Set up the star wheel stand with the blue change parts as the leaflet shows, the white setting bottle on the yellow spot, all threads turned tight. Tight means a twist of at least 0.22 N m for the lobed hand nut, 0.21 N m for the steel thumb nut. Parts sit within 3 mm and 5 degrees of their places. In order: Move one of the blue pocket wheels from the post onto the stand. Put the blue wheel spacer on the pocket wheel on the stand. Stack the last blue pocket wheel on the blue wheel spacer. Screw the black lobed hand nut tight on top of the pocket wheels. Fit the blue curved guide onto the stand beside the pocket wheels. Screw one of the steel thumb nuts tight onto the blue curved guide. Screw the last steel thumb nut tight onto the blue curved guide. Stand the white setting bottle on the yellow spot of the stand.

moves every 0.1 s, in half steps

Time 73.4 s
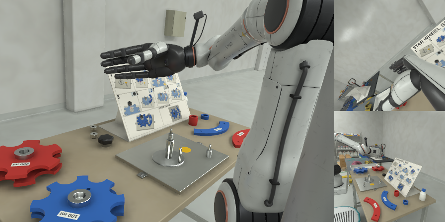C519 R471528430424516437439513578136t521485675i530648677m506649678r482650673l460647646e552492346

hold
hold
Ri501500500m501500500r500485502l500497502
Ri503500500m502500500r501441491l502469509
Rm503500500r502417458l509424494
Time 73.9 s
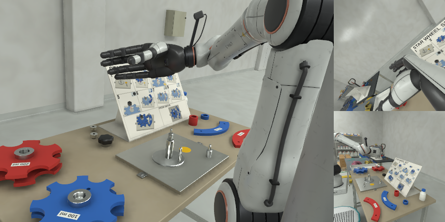C519 R471528430424516437439513578136t521485675i532648677m507649678r483603669l462623654e552492346

Ri502501500r503434425l510416453
Rr502472437l506450436
Rr501496470l501489454
Rl500502481
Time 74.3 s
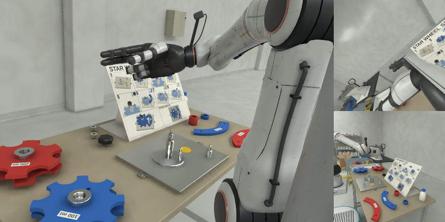C519 R471528430424516438439513578136t521484675i533648677m509649678r485557596l469554590e552492346

Rr500500497
Rl501500497 B500497500
Rl501500498 B499488500
B497476500
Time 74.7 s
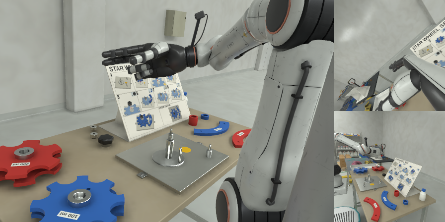C519 R473528432424516438439513578136t521484675i533648677m509649678r485557594l470555585e554492347

B496464500
B496454500
B495446500
B494441501
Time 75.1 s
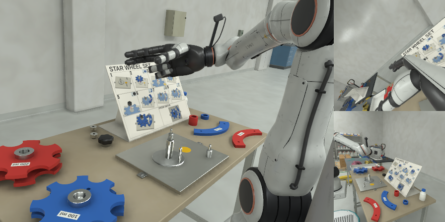C519 R489528446424516437439513578136t521484675i533648677m509649678r486557594l470555585e568492359

B494437501
B494435500
R502500501 B494435500
B494440500
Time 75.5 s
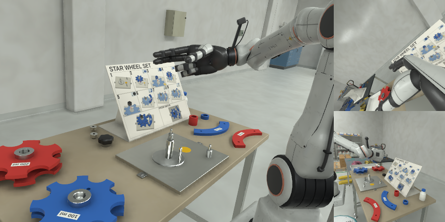C519 R511528463424516437439513578136t521484675i533648677m509649678r486557594l470555585e590492377

B494445500
B495453500
B497463500
B498474500
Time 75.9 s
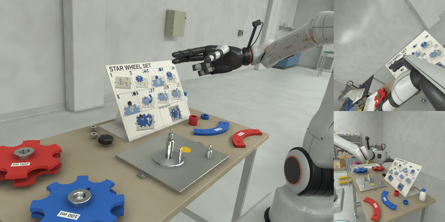C519 R526528476424515437439513578136t521484675i533648677m509649678r486557594l470555585e606492390

B499486500
hold
hold
hold
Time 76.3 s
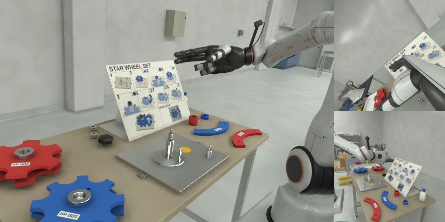C519 R527528476424516437439513578136t521484675i533648677m509649678r486557594l470555585e608492392

hold
hold
hold
R485514486498494493500t500503501i501497501m500497500
R467530468494488484500t500508502i501491501m500492500
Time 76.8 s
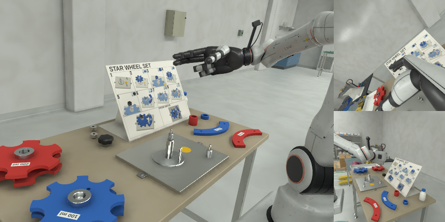C519 R525530474426518435437516576136t521486676i534645678m509647678r486557594l470555585e609492392

R450548449492480475500t500512501i500488500m500488500
R441560436493476467500t500512500i500491499m500488500
R439568427496474462500t500510499i500491499m500488500
R443570422501474459500t500510500i500488500m500488500
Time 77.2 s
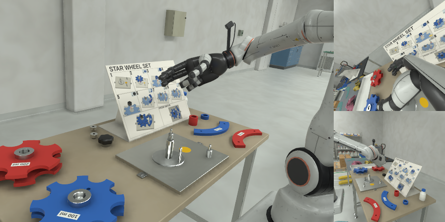C519 R514544459446531422431537562107t522502676i534630678m509631678r486557594l470555585e609492395

R448572419503474457500t500513500i500487500m500488500
R452574418508474457500t500513500i500488500m500488500
R455576415517472455500t500510500i500495500m500495500
R457576414523472454500t500503500i500496500m500495500
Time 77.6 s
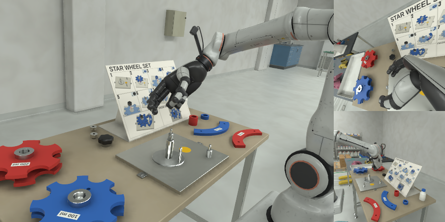C519 R505562440477550416435556551080t522516677i534617678m509619678r486557594l470555585e607492399

R457572416530474459500t500499500i500499500m500499500
R457566422535474464500t500505500i500496500m500496500r500501499l500501498
R453558423541474470500t500501500i500499500m500499500r500501500l500500499
R448548424546474477500t500508500i500496500m500496499r500501498l501500498
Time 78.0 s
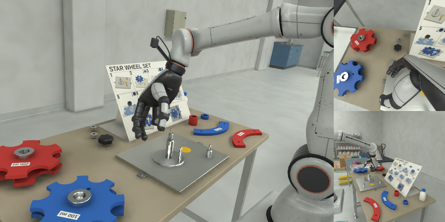C519 R497578424510573432440558554075t522518677i534614678m509615678r486557593l469555584e603492401

R441536419549474487500t500499500i500501500m500499500r500500501l501500501
R436526418549474497500m500501500
R429514410546474506500m500501500
R426504401544472514500
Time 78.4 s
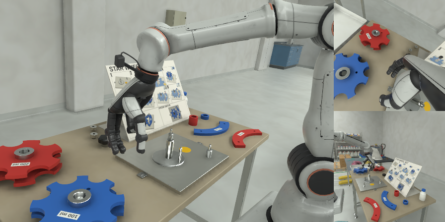C519 R483584408522592466429539559076t522518677i534615678m509615678r486557594l470555585e597493400

R426498391540470519500
R432492386533472524500
R444490387524474525500
R454492390518476526500
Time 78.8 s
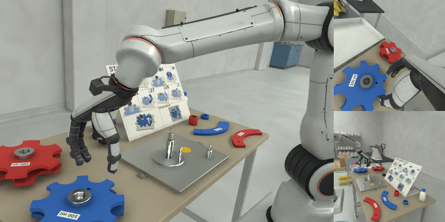C519 R468583385511599494414512549076t522518677i534615678m509615678r486557594l470556585e592493395

R466496406511480520500
R479500426506484516500
R489500456501488511500
R498502479498494506500
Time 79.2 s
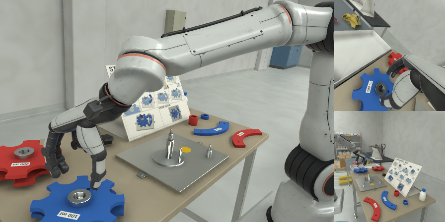C519 R462583370501600501408500539076t522518677i534615678m509615678r486557594l470556585e590494392

R500502492
hold
hold
R501498502
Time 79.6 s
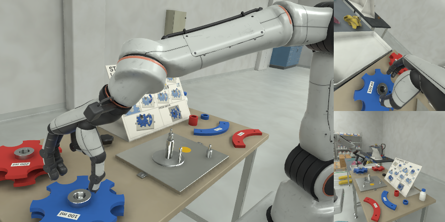C519 R462584369500600500408500539076t522518677i534615678m509615678r486557594l470556585e590494392

hold
R501498502
R503496503
R503496503
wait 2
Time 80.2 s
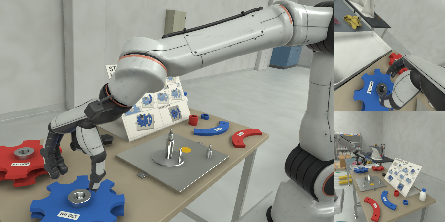C519 R462583370500600500408500539076t522518677i534615678m509615678r486557594l470556585e590494392

Rt500501500i500499500
R506502502t500506500i500495500m500495500
R512508503502500501500
R512514501i500495500m500496500
R512520501t500504500i500495500m500496500
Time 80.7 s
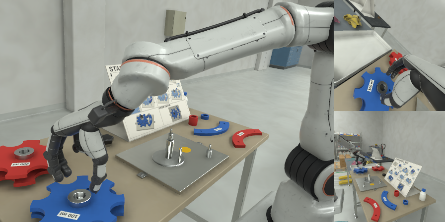C519 R464585370500600500408500539066t522523677i534610678m509610678r486557594l470556585e591494392

R508528502i500495500m500496500
R504532501t500504500i500495500m500496500
R502530501t499504500i500495500m500496500
R502524501t499504500i500495500m500496500
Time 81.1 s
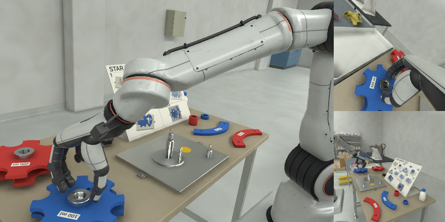C519 R465592370500600500408500539055t522528677i534603678m509605677r486557594l470556585e590494392

R504518501t500504500i500495500m500496500
R502512501t500504500i500495500m500496500
Rt500504500i500501500m500496500
Rt500505500i500501500m500496501
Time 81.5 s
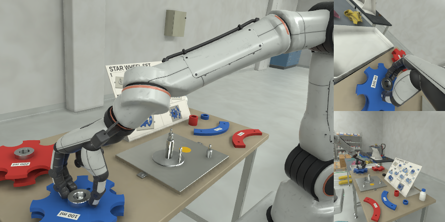C519 R465594370500600500408500539048t521531677i534600678m509600677r486557594l470556585e589494392

R501504502t501506500m500496501
Rt501506500m500501500
Rt500506500
Rt500506500
Rt500502500i500499500m500499500
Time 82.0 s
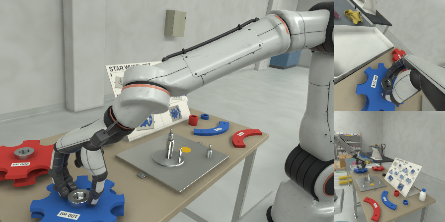C519 R465594370501600500408501539044t521535677i534601678m509599678r486557594l470556585e589494392

Rt501512497i499494499m500494498r500500498l500500498
Rt502523494i499489498m500489497r500500496l501500496
Rt503530491i498486497m500486496r500500496
Rm500487496r500500496l501501496
Rt503530491i498486496m499486495r500500496l501501496
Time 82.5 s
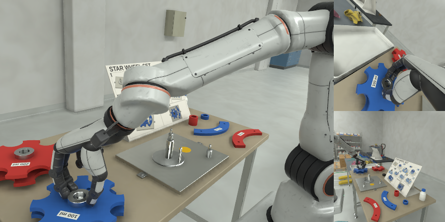C519 R465594370501600500408500539040t521537677i534599678m509598678r486557588l470556580e589494392

R501502502r500501496
R501492502r500501496l500501497
R501478502r500501496l500501497
R499462502
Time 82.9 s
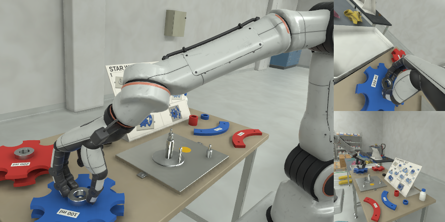C519 R465592370500600500408500539039t522537677i534598678m508598678r486558583l470558575e590494392

R501452502t502529492r500501496l500501497
R511452513499508502500
R521454529499520502500
R534454549500534500500r499502499l500501499
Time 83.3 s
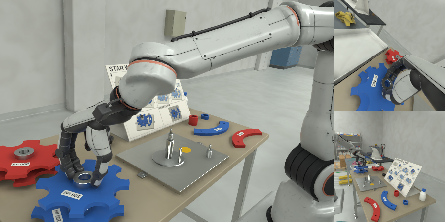C519 R468583374499600500412499548039t522537677i534598678m508598678r486559580l469559573e594493393

R546458565501546498500
R551466572501554498500
R547476569501556498500
R546482567501558498500
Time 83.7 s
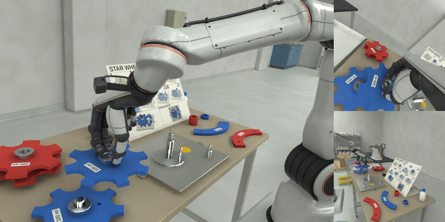C519 R478577389499600499439500579039t522537677i534598678m508598678r486560580l469559572e600492395

R543484564502558499500
R543486562503558497500
R542488559501556496500
R541490561501558496500
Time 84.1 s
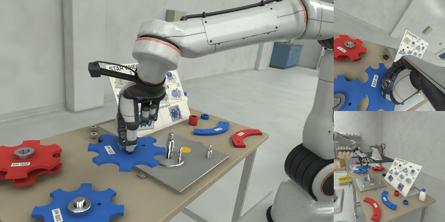C519 R487575402499600499478500597039t522537677i534598678m508598678r486560580l469559572e599492396

R540492559501558496500t501529492r500501499
R541494561501558496500
R541496561501556496500
R543496564503558497500
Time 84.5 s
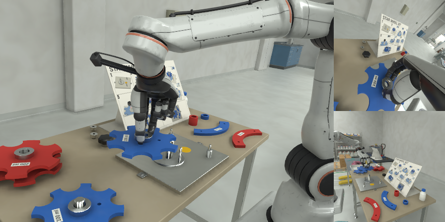C519 R495574415499600499521501598039t521537677i534598678m508598678r486561579l469559572e595493396

R546498565502558499500
R548500567501558498500
R549502570501556496500
R552508575501556496500
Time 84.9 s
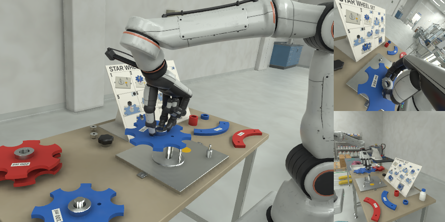C519 R505574429499600500560501580039t521537677i534598678m508598678r486561579l469559572e592493398

R552512575501550498500
R545512562501540498500
R533510544501526498500
R520508526503514497500
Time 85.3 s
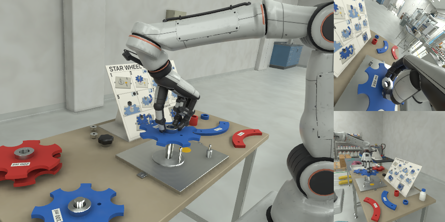C519 R513577441499600499578501562039t521538677i534598678m508598678r486561579l469559572e591494400

R512504516
R507500506501502498500
hold
hold
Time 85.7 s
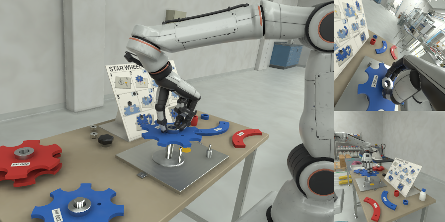C519 R514578442500600500579500561039t521537677i534598678m508598678r486561579l469559572e590494401

R502496501502500501500
hold
hold
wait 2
R504496499
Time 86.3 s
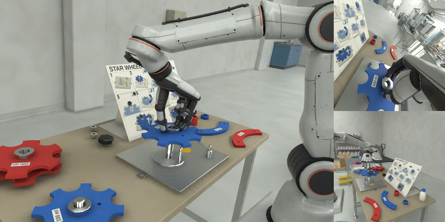C519 R514578442500600500579500561039t521537677i534598678m508598678r486561579l469559572e590494401

hold
hold
hold
R502508494
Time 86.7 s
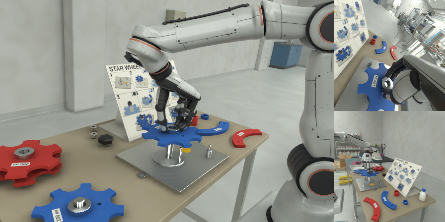C519 R514578442500600500579500561039t521537677i534598678m508598678r486561579l469559572e590494401

R503520488498498501500
R503526490
R504522495
R502522499
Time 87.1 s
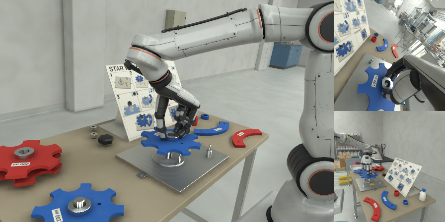C519 R514585440500600500579500562039t521537677i534598678m508598678r486561579l469559572e590494401

R502520499
R502512499t501529491m501486495
hold
hold
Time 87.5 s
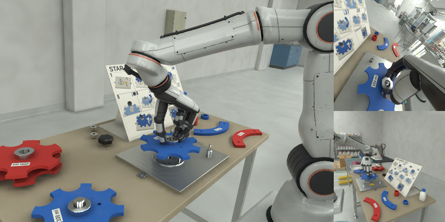C519 R514587440500600500579500562039t521537677i534598678m509598678r486561579l469559572e589494401

hold
R504524499
R504550499
R504554499
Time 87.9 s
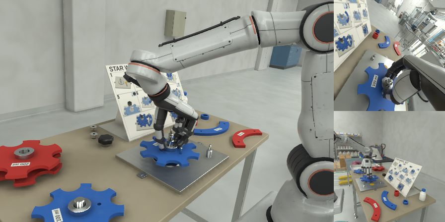C519 R514595440500600500579500562039t521537677i534598678m509598678r486561579l469559572e587494401

R502540499
R504520499
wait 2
R502500499t500522494i498490498m499490497
R502496499t500507498i499497499m500496499
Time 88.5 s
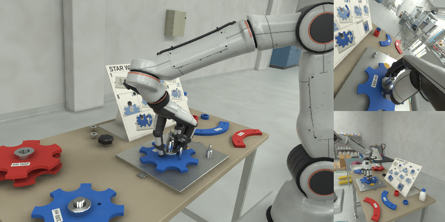C519 R514599440500600500579500562039t521537677i534598678m509598678r486561579l469559572e585495401

R504478499t500499500i500501500m501500500
R504456501t500499500i500501500m500501500
R505426505499498502500t500499500i500501500m500502500
R508412515500496500500t500492500i500506500m500507500r500498505l501498504
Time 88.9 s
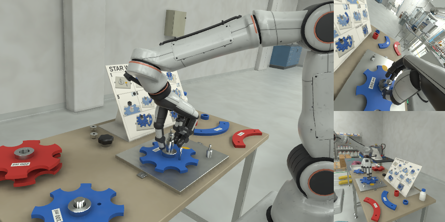C519 R515590441499600499578501562042t521536677i534600678m509599678r486561579l469559572e589494401

R516406533500494500500t500489500i500509500m500509500l500498504
R524410554501494498500t500492500i500506500m500506500r500496506l501497508
R533422577501494498500i500502500r500499508l500499505
R537442591501492498500r500499506l501500504
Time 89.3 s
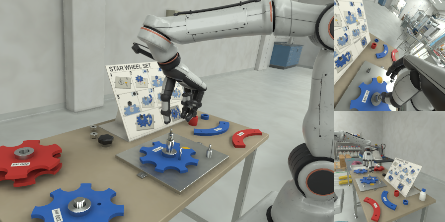C519 R519571451499600499575502566060t521526677i534607678m509607678r486557588l469556580e596493401

R543456607502490499500r500501505l501500502
R546472610502490499500r500500503l501500502
R547486615502490499500r500500503l500500502
R546498612502492499500l500500502
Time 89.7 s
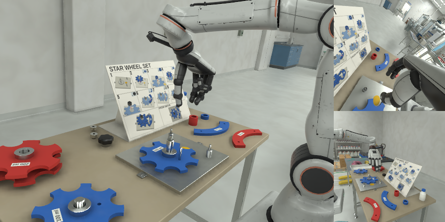C519 R528564474499600498570502571060t521526677i534607678m509607678r486557593l469556583e600492402

R547508615504490499500
R547514615504490499500l501499501
R546520610504490499500
R546528610504490499500
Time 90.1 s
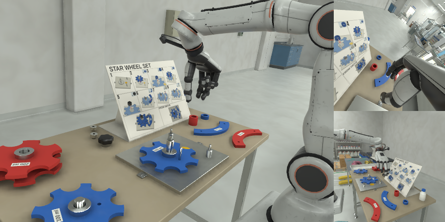C519 R537567499500600497564502577060t521526677i534607678m509607678r486557594l470556584e598493406

R545532608506490502500
R544536605506490502500
R544542605504490499500
R544550605504490499500
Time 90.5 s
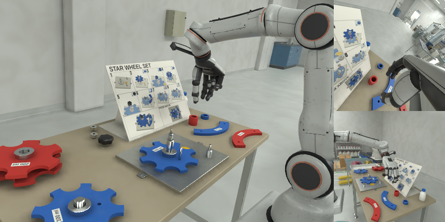C519 R546575522500600498558502581060t521526677i534607678m509607678r486557594l470555584e595495414

R542556603504490501500
R543558599504492501500
R540562594506494500500
R535564582506494500500
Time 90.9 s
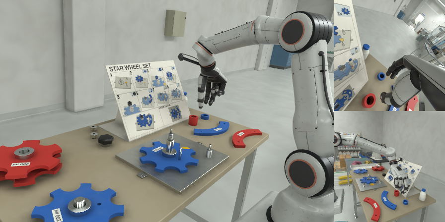C519 R555587544500600498553502585060t521526677i534607678m509607678r486557594l470555584e591499427

R528556566
R520544547504498501500
R512528526504498501500
R509518513
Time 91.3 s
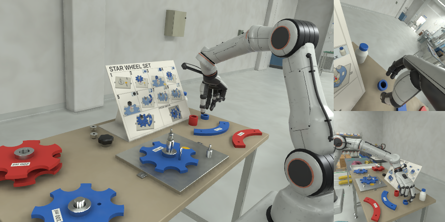C519 R559597555500600498550502586060t521526677i534607678m509607678r486557594l470555584e590503436

hold
R502502501
hold
hold
hold
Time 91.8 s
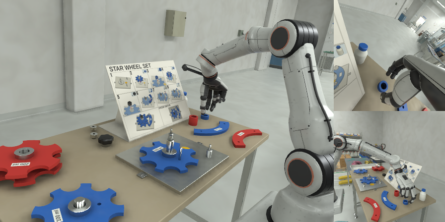C519 R559598556500600499550500586060t521526677i534607678m509607678r486557594l470555584e590503436

hold
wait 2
R499498496
hold
hold
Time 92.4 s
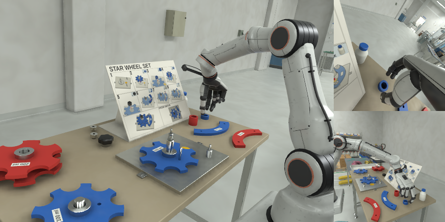C519 R559598556500600499550500586060t521526677i534607678m509607678r486557594l470555584e589503436

hold
R501504498t500505500i500496500m500495500
R499512498
R499520496502500501500t500505500i500496500m500495500
R499524496t500504500i500496500m500495500
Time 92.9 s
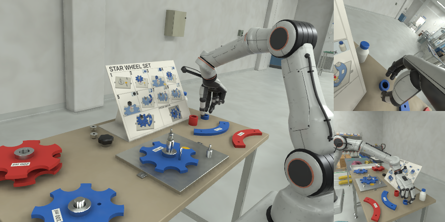C519 R559601555500600500550500587051t521530677i534603678m509602678r486557594l470555584e589503437

R501522498t500504500i500496500m500495500
R501518498t500504500i500496500m500495500
R502512499t500504500i500496500m500495500
R502506499t500505500i500496500m500495500
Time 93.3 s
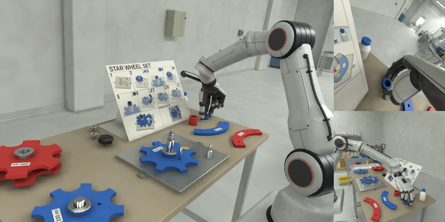C519 R559605555500600500550500586040t522535677i534598678m509596678r486557594l470555584e589504438

Rt500505500i500496500m500495500
Rt500505500i500496500m500495500
Rt500501500i500496501m499500500
Rt500506499i499499500m499498499r500500499
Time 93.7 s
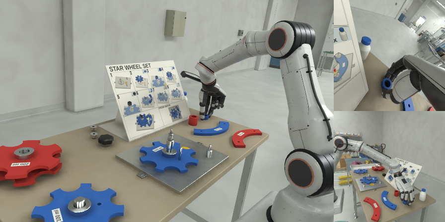C519 R559606555500600500550500586034t522537677i534594679m509592678r486557594l470555584e589504438

Rt501517496i499495498m500493497r500500496l500501497
R501500498t502527492i498489496m500488495l501500496
Rt502529491i498486496m500486495r500500496l501501496
Rr500500496l501501496
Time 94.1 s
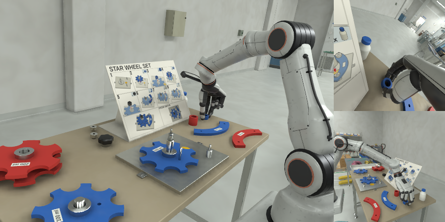C519 R559606555500600500550500586030t521541676i534594678m509591678r486557589l470556580e589504438

Ri498486496m499486495r500500496
Rt503528491r500501496l500501497
Rr500501496l500501497
hold
